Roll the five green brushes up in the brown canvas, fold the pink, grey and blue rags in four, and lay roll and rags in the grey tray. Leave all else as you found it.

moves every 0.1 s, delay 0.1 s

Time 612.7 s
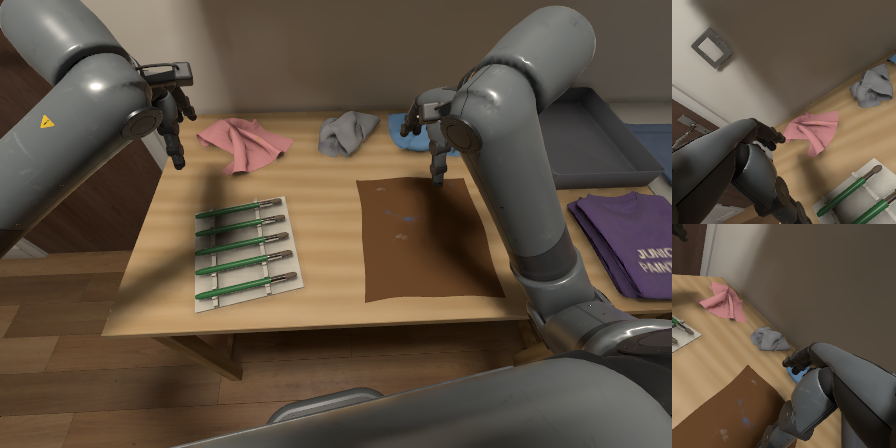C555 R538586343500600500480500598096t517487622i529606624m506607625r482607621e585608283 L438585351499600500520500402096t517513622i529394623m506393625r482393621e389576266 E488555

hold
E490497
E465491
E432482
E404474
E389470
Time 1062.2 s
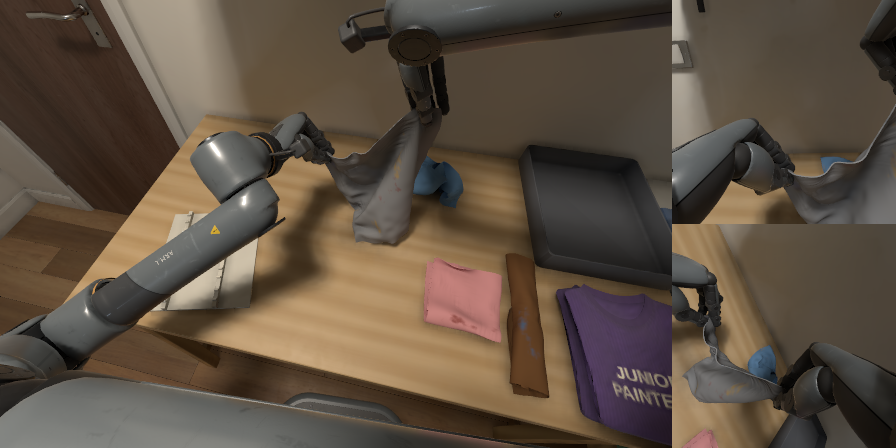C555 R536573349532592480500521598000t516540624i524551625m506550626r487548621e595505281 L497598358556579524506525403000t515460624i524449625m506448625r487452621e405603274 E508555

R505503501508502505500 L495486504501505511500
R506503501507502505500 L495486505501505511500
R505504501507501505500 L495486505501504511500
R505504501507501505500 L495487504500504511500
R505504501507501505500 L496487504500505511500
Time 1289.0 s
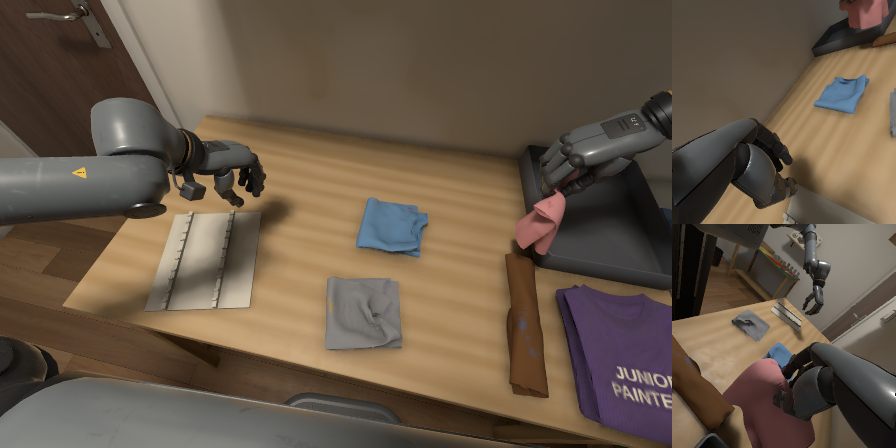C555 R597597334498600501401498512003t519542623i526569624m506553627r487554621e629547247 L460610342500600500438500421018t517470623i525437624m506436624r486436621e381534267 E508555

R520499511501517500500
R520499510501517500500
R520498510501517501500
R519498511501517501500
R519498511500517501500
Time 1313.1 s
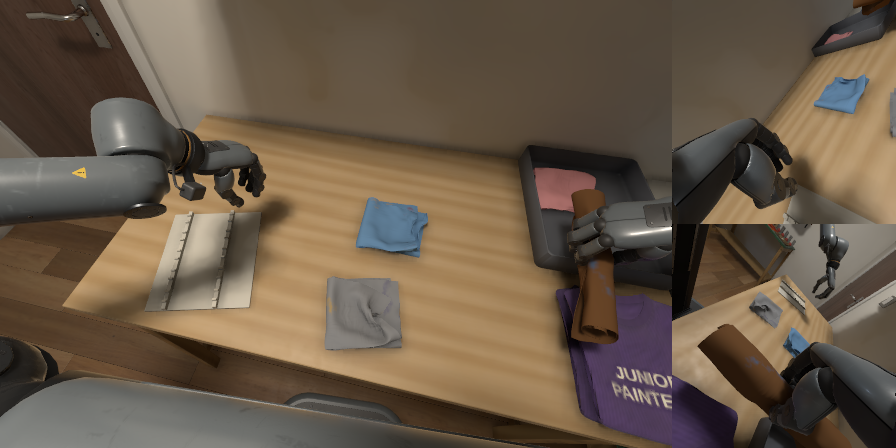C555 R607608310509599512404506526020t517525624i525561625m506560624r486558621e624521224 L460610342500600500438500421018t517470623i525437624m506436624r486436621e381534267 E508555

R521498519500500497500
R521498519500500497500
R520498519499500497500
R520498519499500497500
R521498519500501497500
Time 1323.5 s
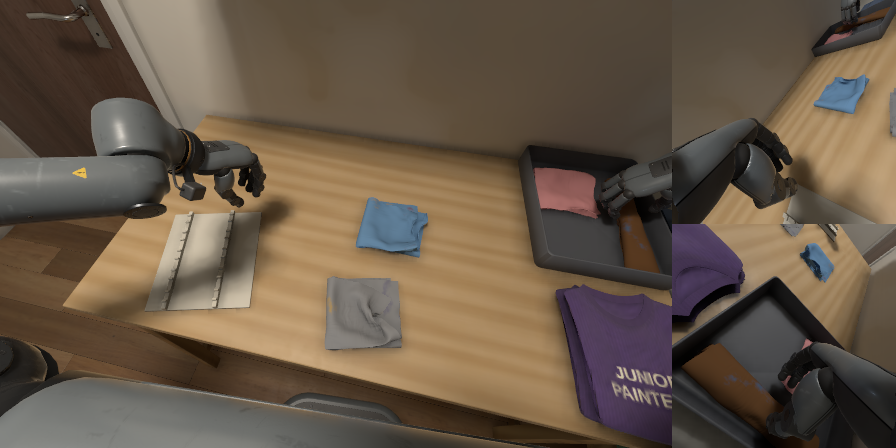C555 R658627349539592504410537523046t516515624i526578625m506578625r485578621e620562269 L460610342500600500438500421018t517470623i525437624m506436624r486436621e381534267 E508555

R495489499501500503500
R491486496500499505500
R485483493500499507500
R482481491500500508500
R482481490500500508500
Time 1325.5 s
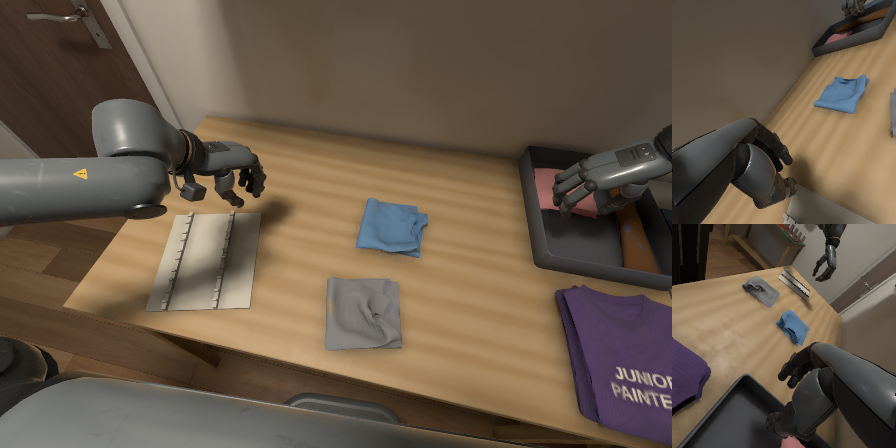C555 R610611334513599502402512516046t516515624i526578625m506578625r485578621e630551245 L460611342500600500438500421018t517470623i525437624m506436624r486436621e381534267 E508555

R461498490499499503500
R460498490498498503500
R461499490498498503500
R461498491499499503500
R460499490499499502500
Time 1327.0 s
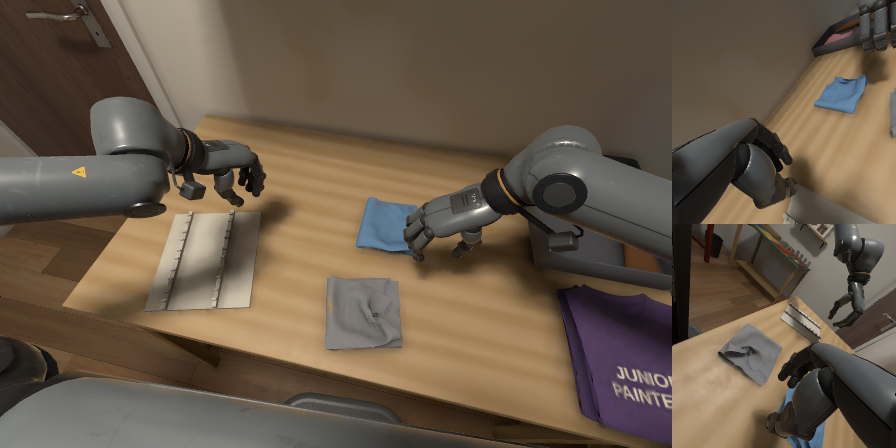C555 R541616312507600500400507507046t516515624i526578625m506578625r485578621e627561253 L460610342500600500438500421018t517470623i525437624m506436624r486436621e381533267 E508555

R457507485500498501500
R457507485500498501500
R457506486500498501500
R458506486500498501500
R468509489
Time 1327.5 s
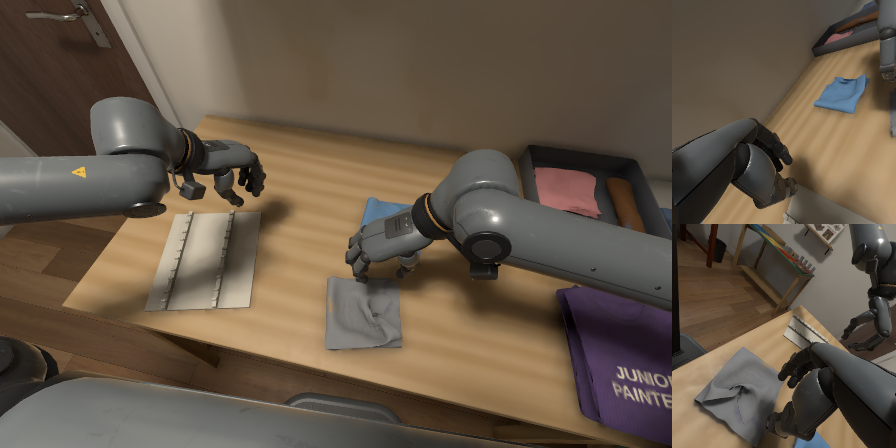C555 R518619305506600500400506503046t516515624i526578625m506578625r485578621e618573266 L460610342500600500438500421018t517470623i525437624m506436624r486436621e381533267 E508555

R480513492500499500500
R485515494
R485514494500499501500
R485514494
R485514495
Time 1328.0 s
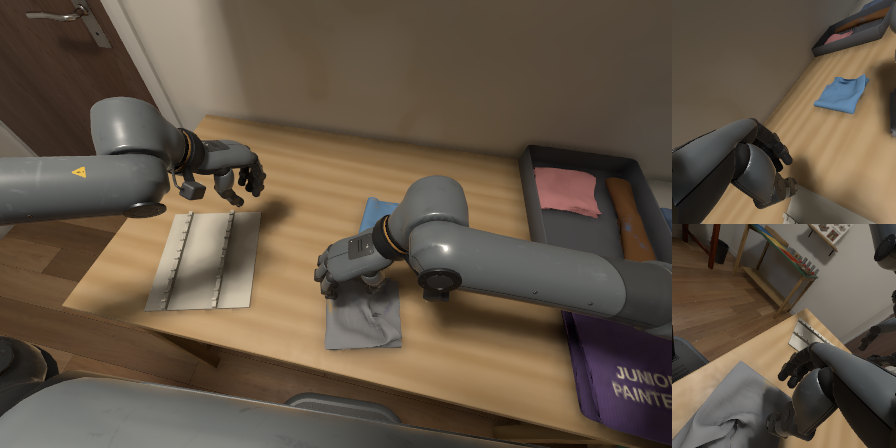C555 R508627301506600499400506501046t516515624i526578625m506578625r485578621e612581270 L460610342500600500438500421018t517470623i525437624m506436624r486436621e381533267 E508555

R485514495
R486513495501499500500
R492508496
hold
R500500500
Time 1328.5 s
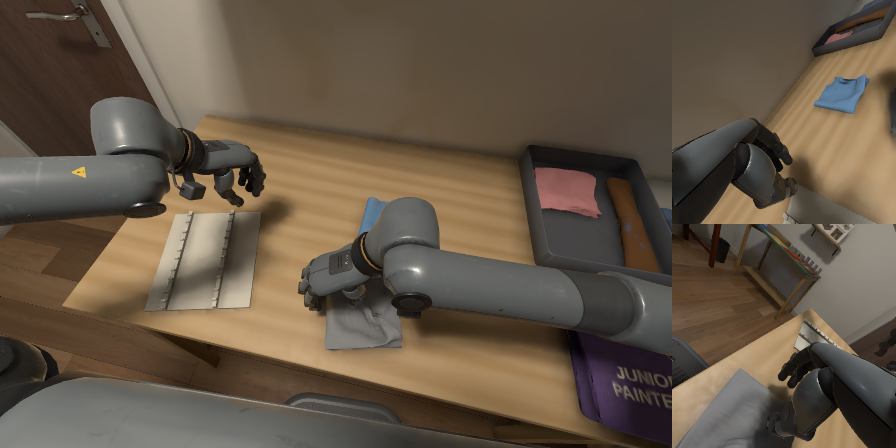C555 R502632299506600500400506501046t516515624i526578625m506578625r485578621e608586272 L460610342500600500438500421018t517470623i525437624m506436624r486436621e381533267 E508555

hold
R500501500
R500505500
R501509499500500501500
R501510499
R502511499
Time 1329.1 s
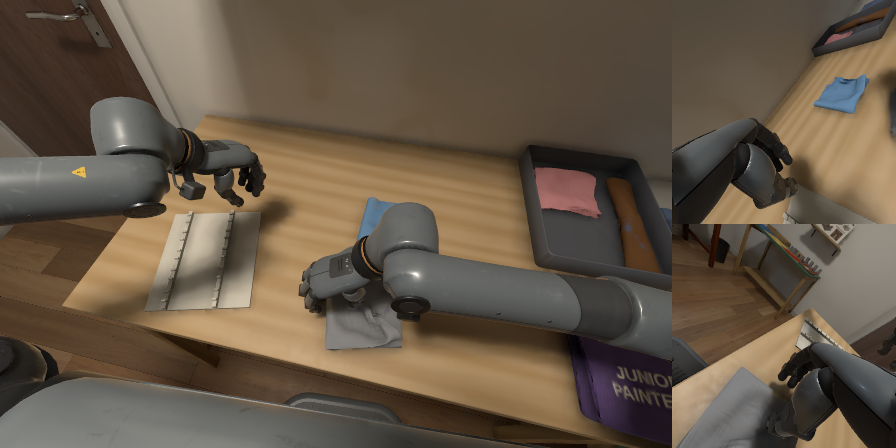C555 R502635299505600500400505501046t516515624i526578625m506578625r485578621e608587270 L460610342500600500438500421018t517470623i525437624m506436624r486436621e381533267 E508555

R501511499
R501510500
R500506500
hold
hold
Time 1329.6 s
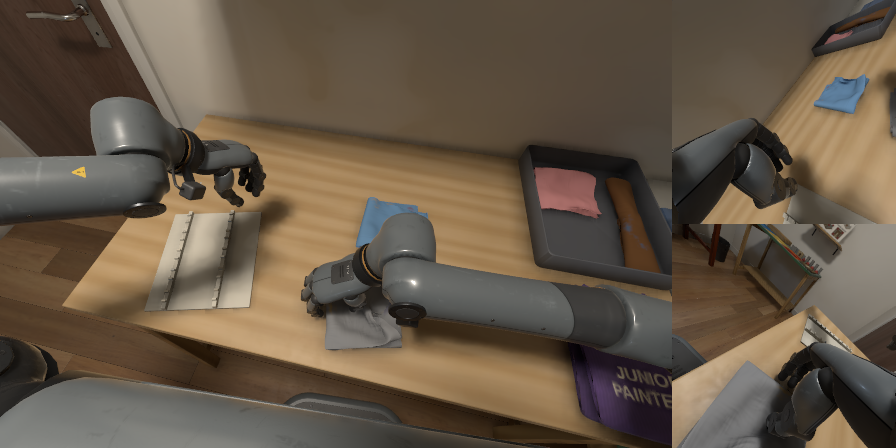C555 R503639299505600500400505501046t516515624i526578625m506578625r485578621e608589269 L460610342500600500438500421018t517470623i525437624m506436624r486436621e381533267 E508555

hold
R500501500
R500502500
R500502500
hold
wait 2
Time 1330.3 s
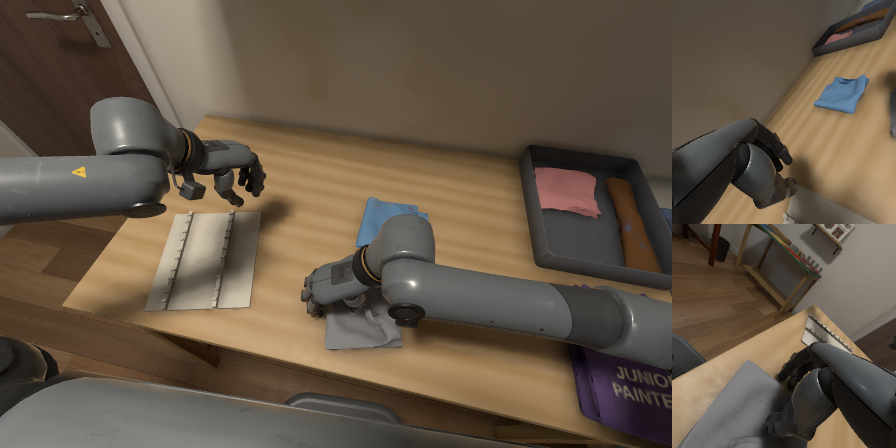C555 R503640299505600500400505501046t516515624i526578625m506578625r485578621e608589269 L460610342500600500438500421018t517470623i525437624m506436624r486436621e381533267 E508555

R500501500
R500502500
R500502499
hold
R500500500
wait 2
R500501500
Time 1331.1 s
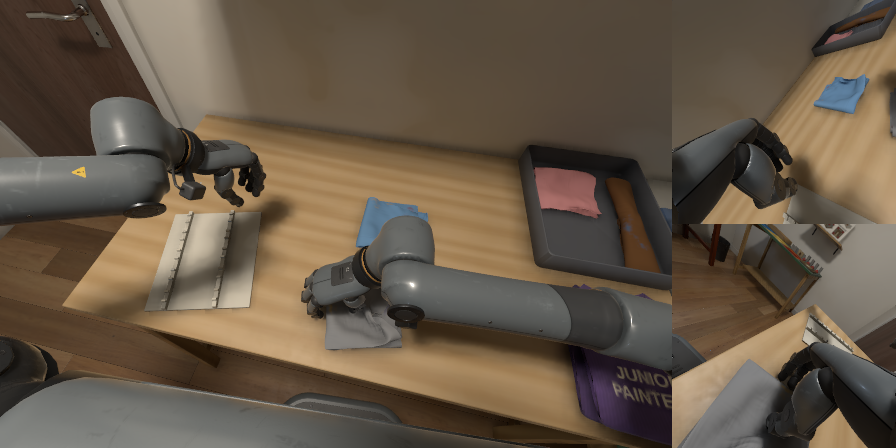C555 R503641299505600500400505501046t516515624i526578625m506578625r485578621e608589269 L460610342500600500438500421018t517470623i525437624m506436624r486436621e381533267 E508555

R500502500
R500502500
hold
hold
R501502500t501500500
R501503500
hold
Rt500501500i500501500
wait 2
Rt500505500i500495500m500495500r500495500
hold
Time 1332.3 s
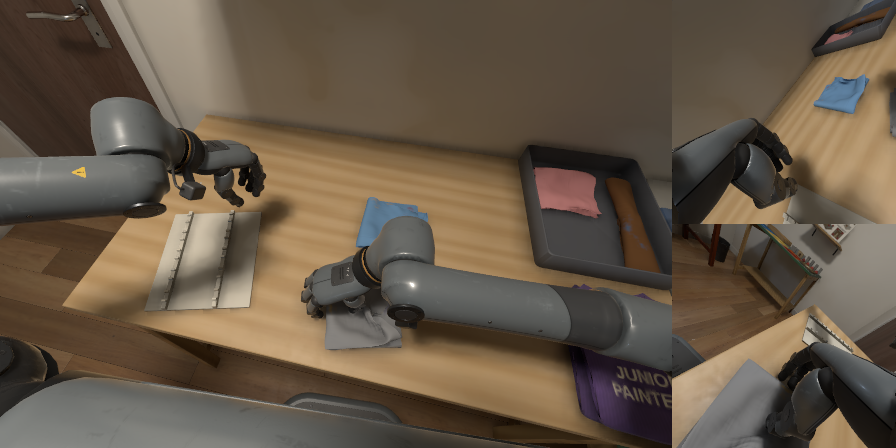C555 R502641299504600500400504501045t517516624i526578625m506577625r485577621e608589269 L460610342500600500438500421018t517470623i525437624m506436624r486436621e381533267 E508555

Rt500505500m500495500
Rt500505500i500495500m500495500r500496500
Ri499495500m500495500r500496500
Rt500505500i499495500m500495500r500496500
Rt500505500i499494500m500495500r500496500
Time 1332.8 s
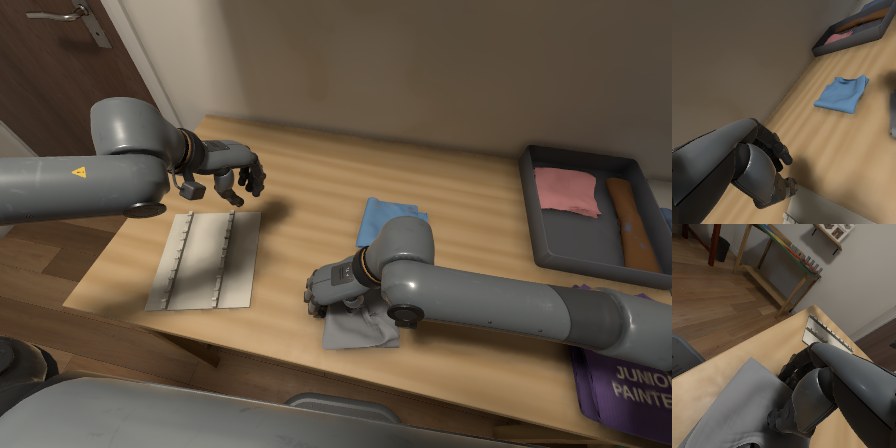C555 R502641299504600500400504501034t516520624i526572625m506568625r485570621e608589269 L460610342500600500438500421018t517470623i525437624m506436624r486436621e381533267 E508555

Rt500506500i499494500m500495500r500496500
Rt501506500i499494500m500495500r500496500
Rt501507500i499493500m500495500r500496500
Rt501507500i499493500m500495500r500496500
Rt500508499i499493499m500494499r500496500
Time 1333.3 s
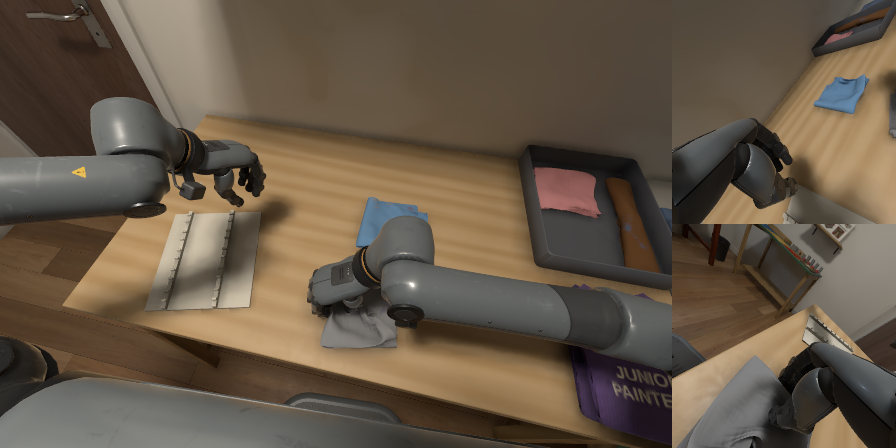C555 R503641299505600500400505501022t516524625i525563625m506561625r486564621e608589269 L460610342500600500438500421018t517470623i525437624m506436624r486436621e381533267 E508555

Rt500503499i499493499m500494499r500496500
Ri499493500m500494500r500496500
Rr500496500
Ri499494500m500495500r500496500
Ri499492499m500494500r500496500
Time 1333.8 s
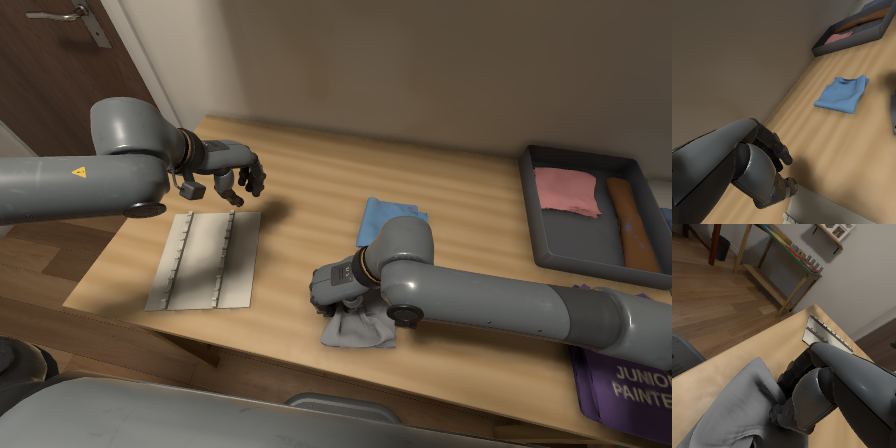C555 R503641299505600500400505501013t516525624i524555626m506554625r486558621e608589269 L460610342500600500438500421018t517470623i525437624m506436624r486436621e381533267 E508555

Ri499492498m500494499r500496500
Rt501504500i500496499m500499500r500495500
Rt501511498i500495498m500498498r501492500
Rt502518496i499492497m500497498
Rt502522494i499490496m500495497
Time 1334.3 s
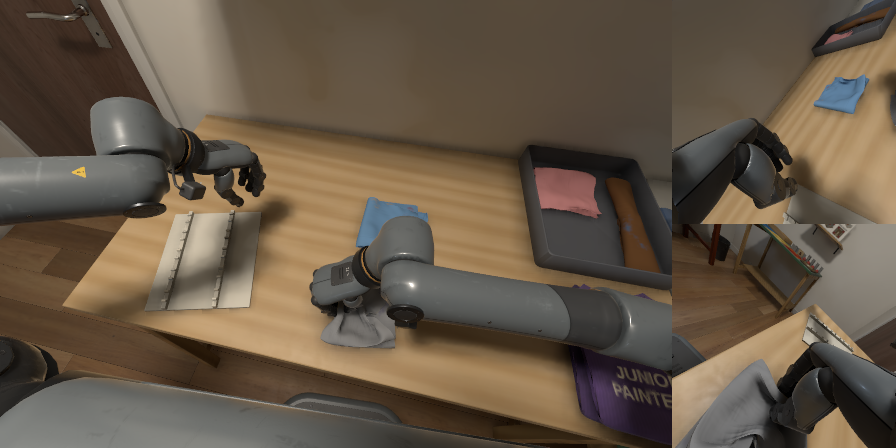C555 R503641299505600501400505501003t516529623i524548624m506550624r487549621e608589269 L460610342500600500438500421018t517470623i525437624m506436624r486436621e381533267 E508555

hold
R501503499i499491496m500495498
Ri499490496
R501502500
R502502500t503518495m500495498
Ri499490496m500494498
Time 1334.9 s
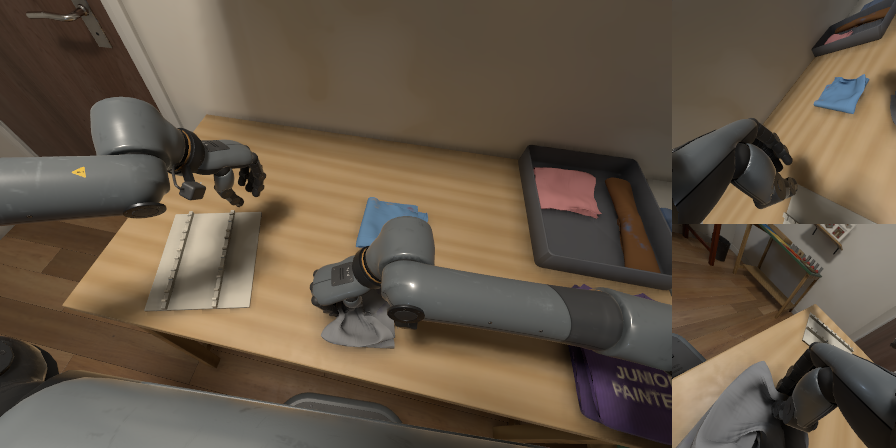C555 R503641299505600500400505501001t516531623i524548624m506549624r487548621e608589269 L460610342500600500438500421018t517470623i525437624m506436624r486436621e381533267 E508555

Rt503519495
hold
R502503500t503520494m500494497
Rm500493497
R502503500
hold
R502503500
R503503500
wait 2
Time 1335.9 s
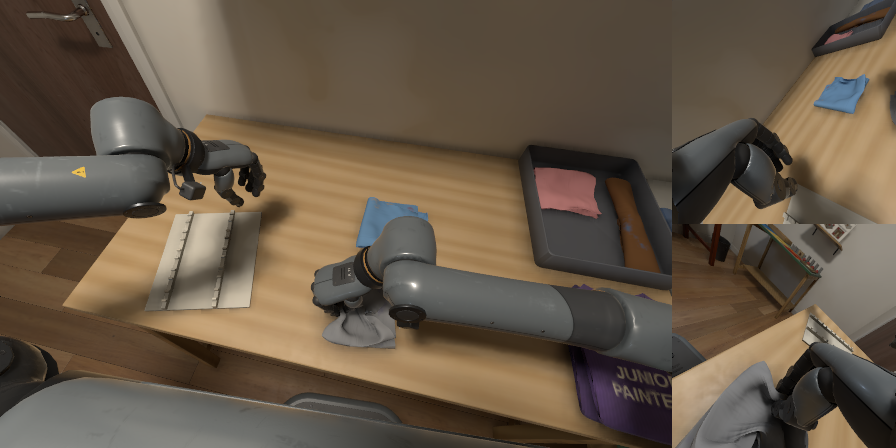C555 R503641299505600501400505501001t516531624i524548624m506549625r487548621e608589268 L460610342500600500438500421018t517470623i525437624m506436624r486436621e381533267 E508555

R502503500
hold
hold
R502503500
R503503500
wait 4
R502500500
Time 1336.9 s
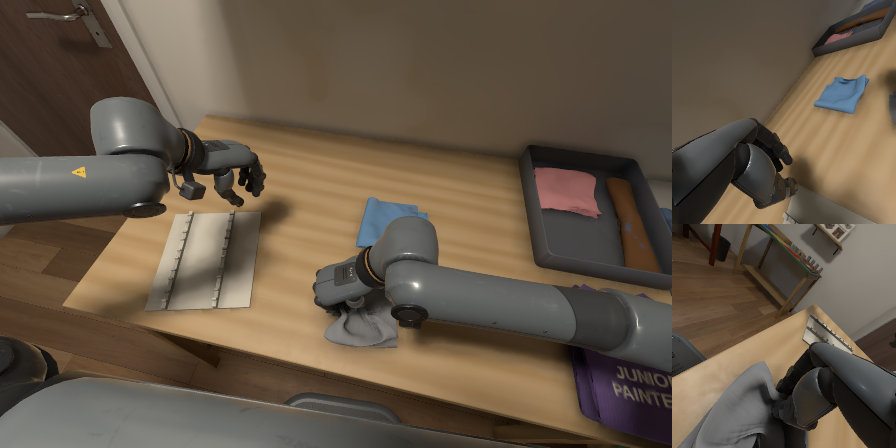C555 R504641299505600501400505501001t516531624i524548624m506549625r487548621e609589268 L460610342500600500438500421018t517470623i525437624m506436624r486436621e381533267 E508555

R502497500
R501495500
R500493500
R499493500
R499493500
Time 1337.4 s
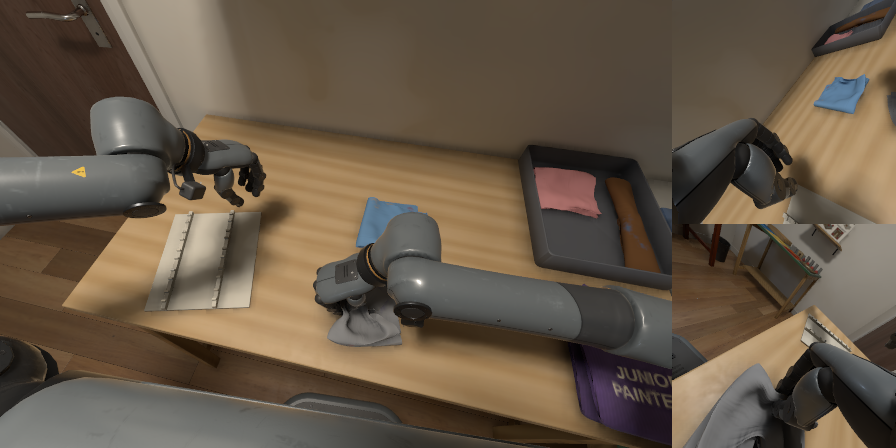C555 R504638299505600500400505501001t516531624i523547624m506549625r487548621e609587268 L460610342500600500438500421018t517470623i525437624m506436624r486436621e381533267 E508555

R500492500
R501491500
R500491500
R500491500
R500491500
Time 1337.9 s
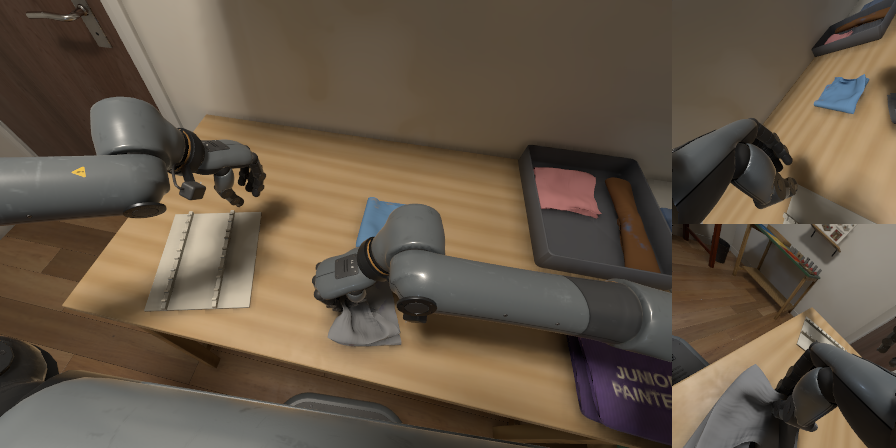C555 R504633299505600500400505501001t516531624i523547624m506549625r487548621e610586269 L460610342500600500438500421018t517470623i525437624m506436624r486436621e381533267 E508555

R500491500
R500491500
R500492500
R500495500
hold
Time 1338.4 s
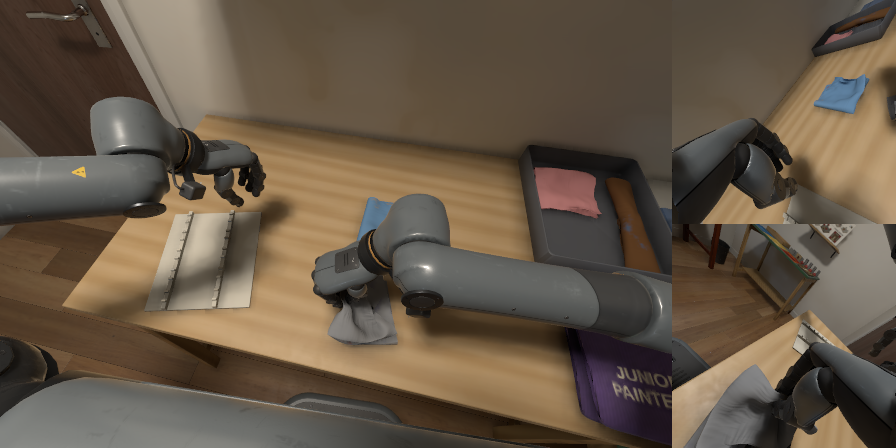C555 R504629299505600500400505501001t516531624i523547624m506549625r487548621e610584271 L460610342500600500438500421018t517470623i525437624m506436624r486436621e381533267 E508555

hold
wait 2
R501495500
R502489499
R502487499
R502488500
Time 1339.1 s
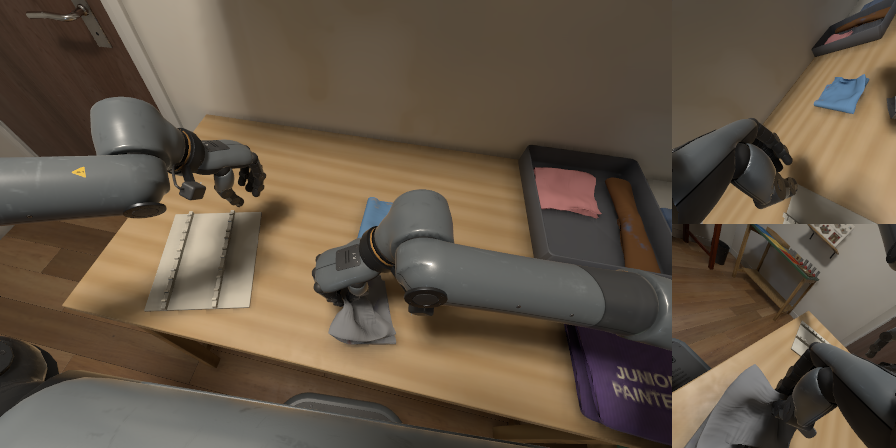C555 R505626298505600500400505500001t516531624i523547624m506549625r487548621e611582271 L460610342500600500438500421018t517470623i525437624m506436624r486436621e381533267 E508555

R503488500
R503487500
R502487500
R502487499
R503487499499501501500e495520489
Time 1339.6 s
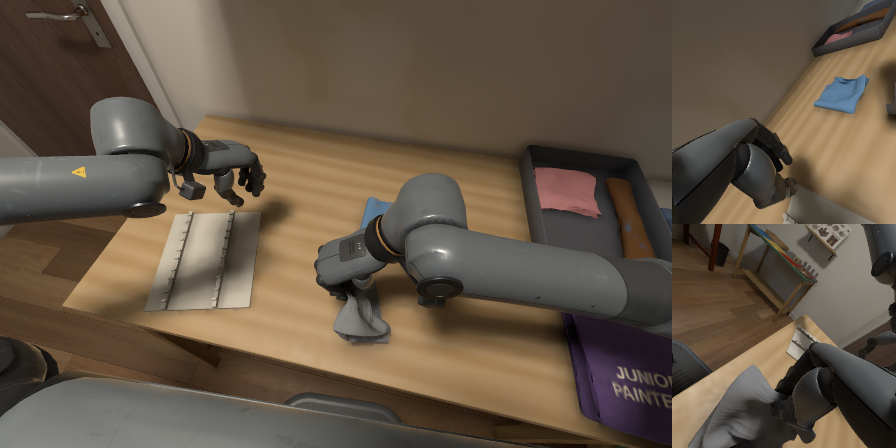C555 R506619298505600500400505500001t516531624i523547624m506549625r487548621e612579272 L460610342500600500438500421018t517470623i525437624m506436624r486436621e381533267 E508555

R503486500500502502500e474564469
R504485500500503502500e446589456
R507484501500505501500e424583454
R507484501500505500500e413562460
R506484501500504500500e415539471
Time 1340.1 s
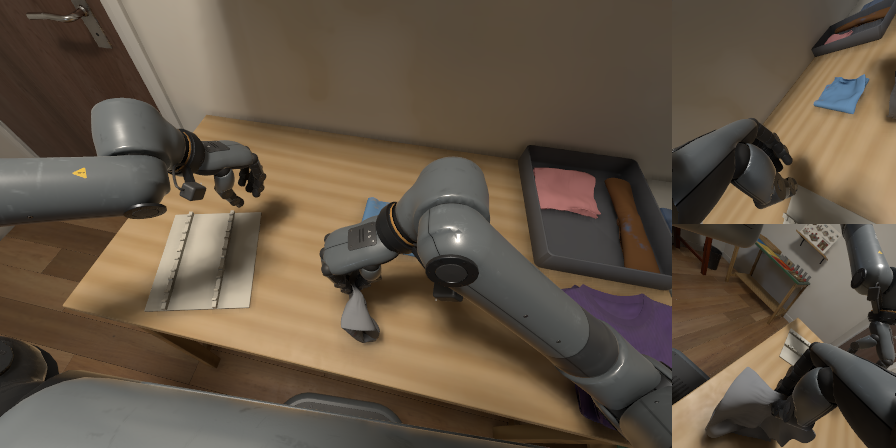C555 R508611299501600500400501506001t516531624i523547624m506549625r487548621e582617251 L460610342500600500438500421018t517470623i525437624m506436624r486436621e380534267 E508555

R504489501499503500500e442518485
R502496500e476505496
Re495501500
hold
hold
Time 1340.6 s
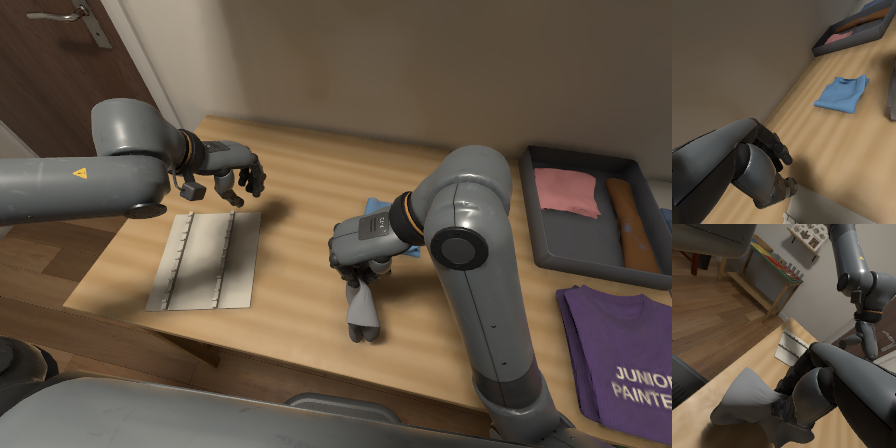C555 R510608299500600499400500509001t516531624i523547624m506549625r487548621e567621247 L460610342500600500438500421018t517470623i525437624m506436624r486436621e381534267 E508555

hold
hold
hold
hold
hold
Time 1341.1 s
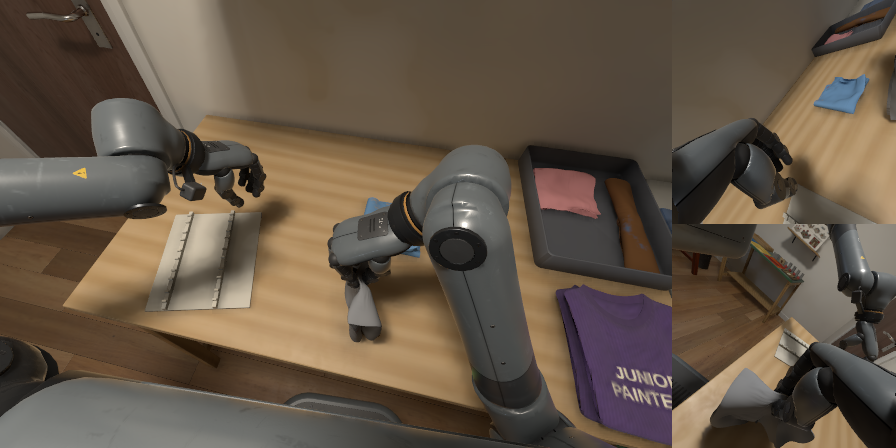C555 R510607299500600500400500509001t516531624i523547624m506549625r487548621e567621247 L460610342500600500438500421018t517470623i525437624m506436624r486436621e381534267 E508555

hold
hold
hold
hold
hold
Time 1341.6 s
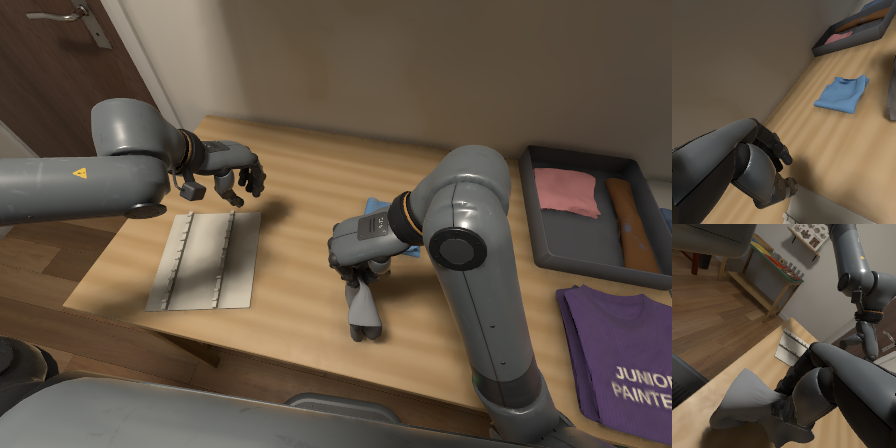C555 R510607299500600500400500509001t516531624i523547624m506549625r487548621e567621247 L460610342500600500438500421018t517470623i525437624m506436624r486436621e381534267 E508555

hold
hold
hold
hold
hold
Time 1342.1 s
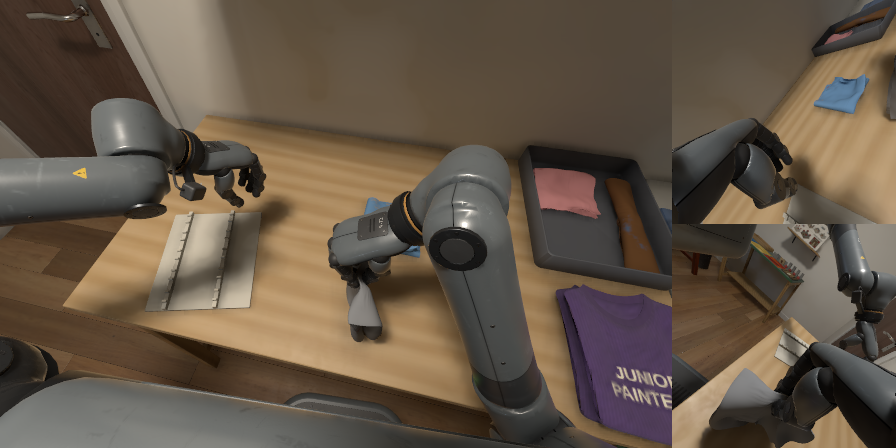C555 R510607299500600500400500509001t516531624i523547624m506549625r487548621e567621247 L460610342500600500438500421018t517470623i525437624m506436624r486436621e381534267 E508555

hold
hold
hold
hold
hold
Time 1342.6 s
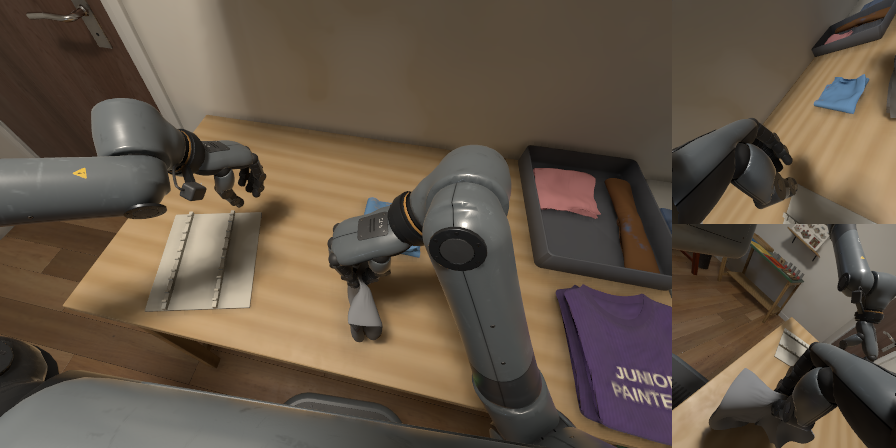C555 R510607299500600500400500509001t516531624i523547624m506549625r487548621e567621247 L460610342500600500438500421018t517470623i525437624m506436624r486436621e381534267 E508555

hold
hold
hold
hold
hold
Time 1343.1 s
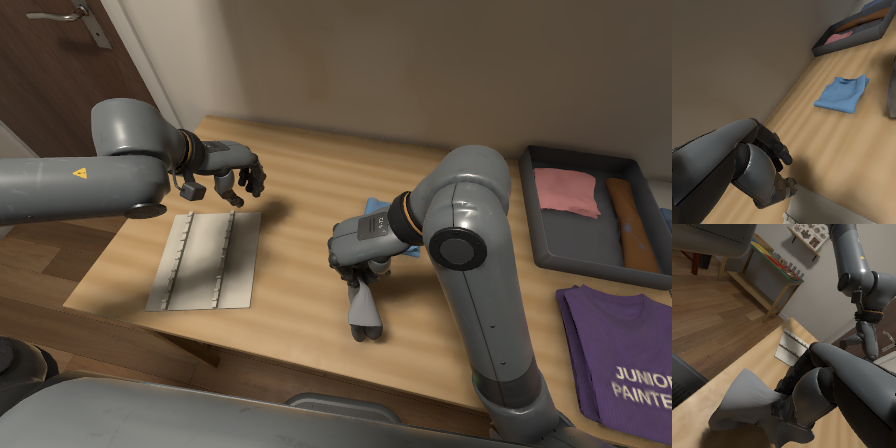C555 R510607299500600500400500509001t516531624i523547624m506549625r487548621e567621247 L460610342500600500438500421018t517470623i525437624m506436624r486436621e381534267 E508555

hold
hold
hold
hold
hold
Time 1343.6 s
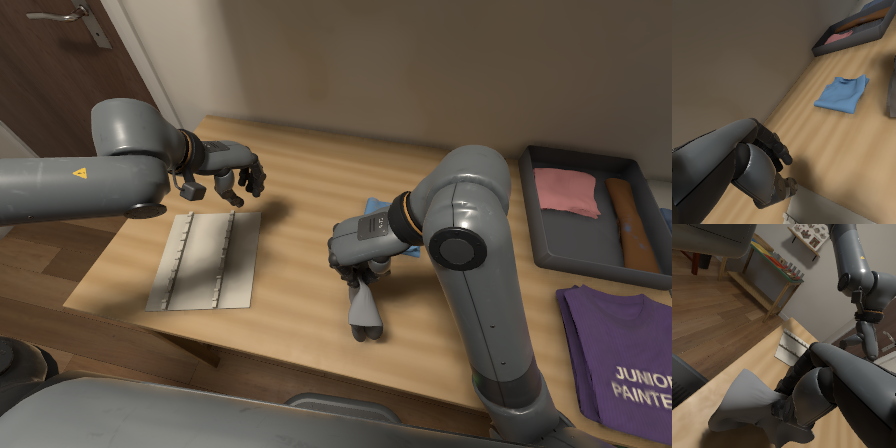C555 R510607299500600500400500509001t516531624i523547624m506549625r487548621e567621247 L460610342500600500438500421018t517470623i525437624m506436624r486436621e381534267 E508555

hold
hold
hold
hold
R504497507500501500500e508497507
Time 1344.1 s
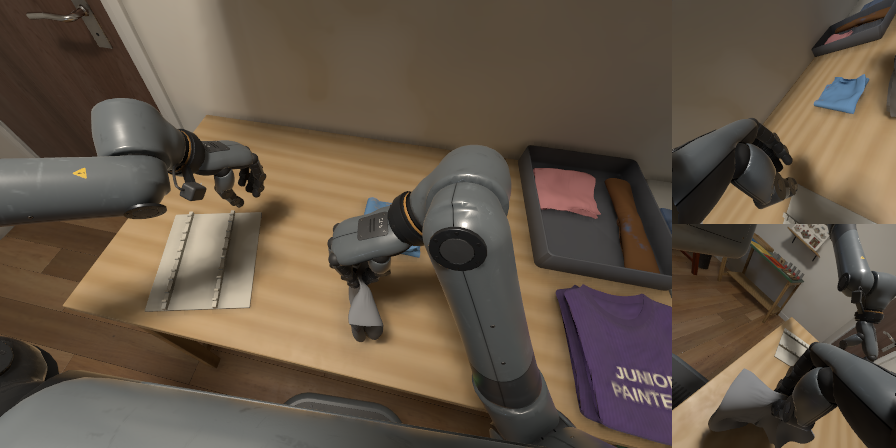C555 R510607299500600500400500509001t516531624i523547624m506549625r487548621e567621247 L460610342500600500438500421018t517470623i525437624m506436624r486436621e381534267 E508555

R507494513501502501500e515494514
R508494516501502501500e518493516
R508494516500503501500e519492515
R508493515500503501500e519490514
R508494514500503501500e520489513
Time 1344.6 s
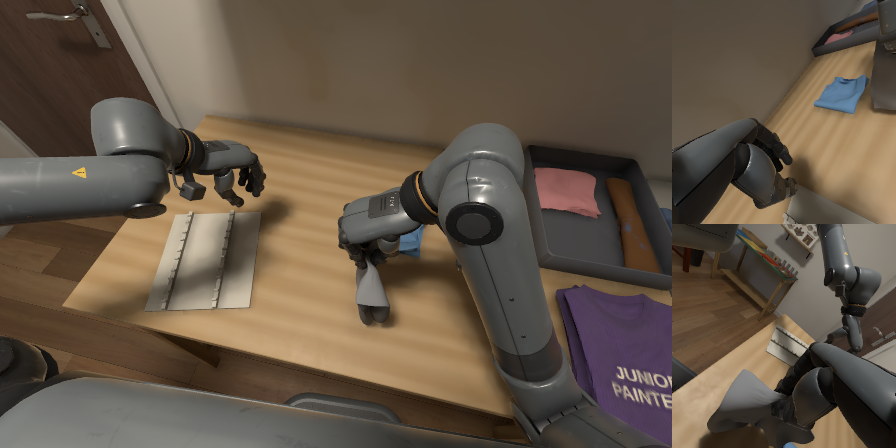C555 R514604307499600500401499514001t516531624i523547624m506549625r487548621e576617255 L460610342500600500438500421018t517470623i525437624m506436624r486436621e381534267 E508555

R510493514500504501500e521489510
R513492514501506502500e521489507
R515492513501507502500e521490505
R515491512500507502500e520489504
R514491513500506501500e513492503
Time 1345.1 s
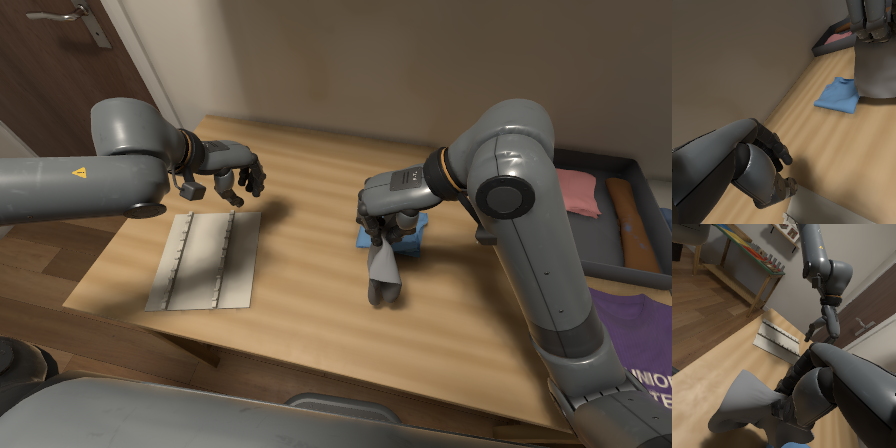C555 R521600314496600501403496524001t516531624i523547624m506549625r487548621e588611259 L460610342500600500438500421018t517470623i525437624m506436624r486436621e381534267 E508555

R515492513501507501500
R518493511501508501500
R522494510500509501500
R524495509500510500500
R525495509501511500500
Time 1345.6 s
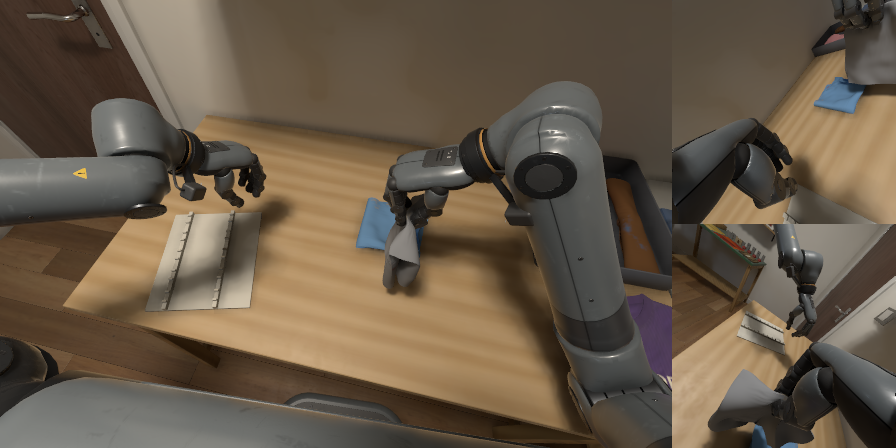C555 R531596321495600502408495539001t515531624i523547624m506549625r487548621e591610257 L460611342500600500438500421018t517470623i525437624m506436624r486436621e381534267 E508555

R524494509501511500500
R524494509500510500500
R524495510500510500500e512495496
R525495509500510501500e518492493
R530496506500512500500e516494489
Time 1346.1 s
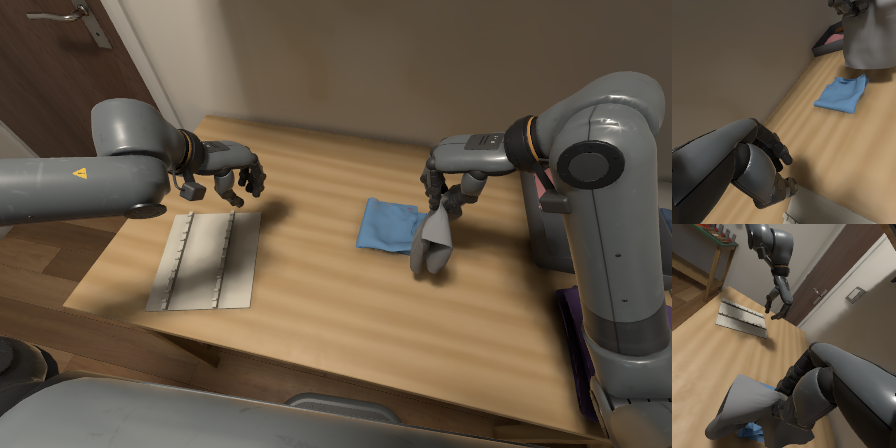C555 R545593326495600504418493557000t515531624i523547624m506549625r487548621e598608254 L460610342500600500438500421018t517470623i525437624m506436624r486436621e381534267 E508555

R535497503501514500500
R536497501501514500500
R536497501500514500500
R536498502500514499500
R536498502500515499500
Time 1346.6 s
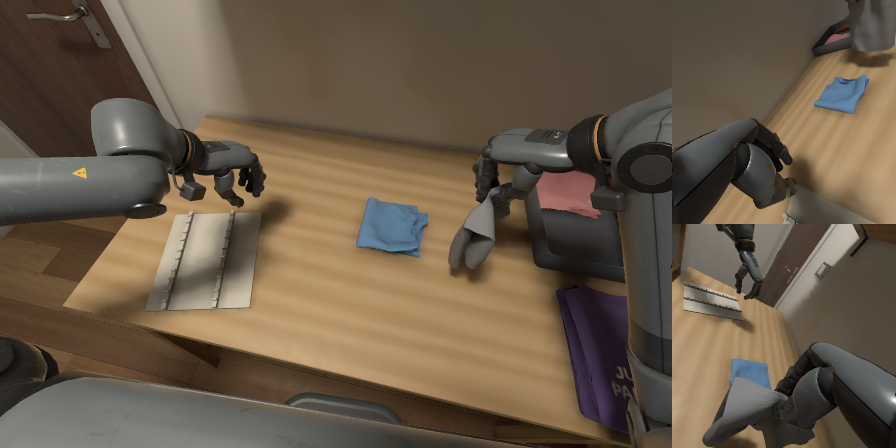C555 R564592327496600506436493576000t515531624i523547624m506549625r487548621e602607246 L460610342500600500438500421018t517470623i525437624m506436624r486436621e381534267 E508555

R536497501500515500500
R536497501500514500500
R536498501500514499500
R536498502500514499500e502499494
R535499501499513500500e502500495
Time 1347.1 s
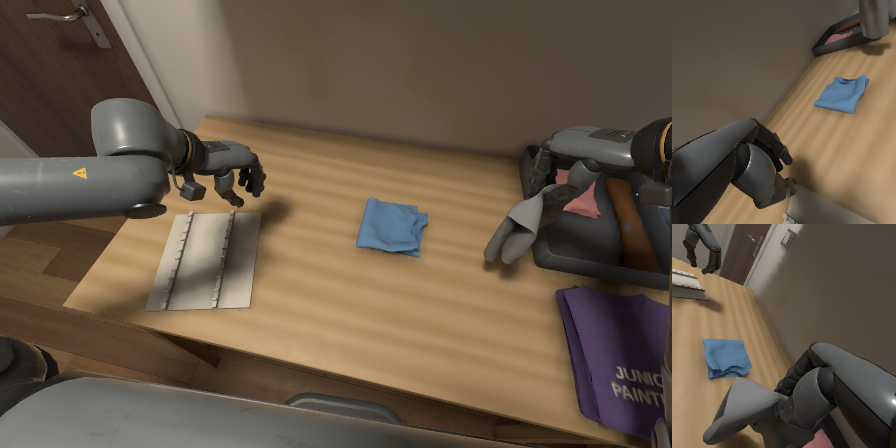C555 R584590328498600507460493591000t515531624i523546624m506549626r487548621e604607241 L460610342500600500438500421018t517470623i525437624m506436624r486436621e381534267 E508555

R533500499499512500500t504520494e503499495
R532500499499512499500
R532500499499512499500
R532500499499512499500
R532500499500512499500
